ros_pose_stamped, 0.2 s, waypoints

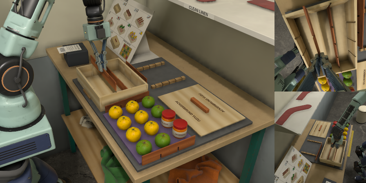R 401 256 131, 0 -19 -98, 100 -1 0, 3. Base. Camera 3 -767 700, 41 74 -54, 87 -49 0
pose: {position: {x: 0.4015, y: 0.2559, z: 0.1313}, orientation: {x: 0.709, y: 0.699, z: -0.068, w: 0.068}}
gripper: {position: 0.0029}
base: {forward: 0.0000, left: 0.0000, turn_left: 0.000}

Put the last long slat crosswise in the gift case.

pose: {position: {x: 0.4002, y: 0.2552, z: 0.1269}, orientation: {x: 0.712, y: 0.697, z: -0.060, w: 0.059}}
gripper: {position: 0.0000}
base: {forward: -0.0002, left: -0.0002, turn_left: 0.000}
